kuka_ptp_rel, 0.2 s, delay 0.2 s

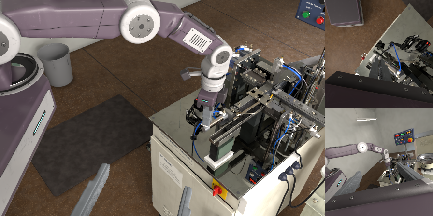R joints 26 42 120 70 88 23, 391 -74 1280, 13 98 -14, 98 -15 -11, 110. L joints 26 89 41 0 50 -45, 513 406 934, 0 0 -100, 32 95 0, 6. Torso joints 892. Camera 441 -327 1678, -7 72 -69, 100 10 0

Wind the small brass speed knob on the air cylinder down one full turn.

L: PTP_REL {A1 -0.14, A2 -0.06, A3 0.14, A4 -0.32, A5 -0.09, A6 -22.02}
L: GRIP(0.4)
